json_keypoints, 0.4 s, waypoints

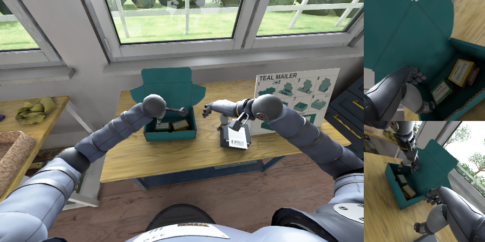R 461 -172 905, 13 13 -98, 82 54 18, 65, tips 15 7 124, 21 87 125, 4 87 125, -13 87 121, -27 89 109. L 556 55 853, 9 20 -98, -99 16 -6, 64, tips 15 -7 124, 21 -87 126, 4 -87 125, -12 -87 121, -27 -89 109. Base. Head -6 50. Camera 126 -9 1333, 63 -6 -77, -10 -99 0
{"right": {"points": [445.8, -187.8, 1023.3, 426.5, -195.0, 897.7, 495.8, -149.0, 912.9], "thumb": [14.9, 7.3, 124.4], "index": [20.8, 86.7, 125.3], "middle": [3.6, 87.0, 125.3], "ring": [-12.6, 87.0, 121.3], "little": [-27.3, 89.1, 108.9]}, "left": {"points": [545.2, 31.7, 969.8, 514.2, 62.0, 850.2, 597.2, 48.4, 854.9], "thumb": [14.9, -7.3, 124.4], "index": [21.0, -86.5, 125.5], "middle": [3.7, -86.5, 125.3], "ring": [-12.4, -86.8, 121.4], "little": [-27.4, -89.0, 109.3]}, "base": [0.0, 0.0, 0.000], "head": [-0.103, 0.880]}

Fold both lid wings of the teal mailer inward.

{"right": {"points": [448.4, -190.4, 1023.0, 451.9, -199.8, 896.1, 510.1, -143.7, 921.9], "thumb": [14.8, 7.8, 124.3], "index": [20.8, 87.1, 125.3], "ring": [-12.6, 86.8, 121.3], "little": [-27.3, 89.6, 109.0]}, "left": {"points": [532.0, 51.8, 976.0, 523.2, 86.6, 854.0, 598.3, 50.7, 867.5], "thumb": [15.0, -7.0, 124.4], "index": [20.9, -86.7, 125.5], "middle": [3.8, -85.9, 125.3], "ring": [-12.4, -87.0, 121.4], "little": [-27.4, -88.1, 109.3]}, "base": [-0.1, 0.0, 0.000]}
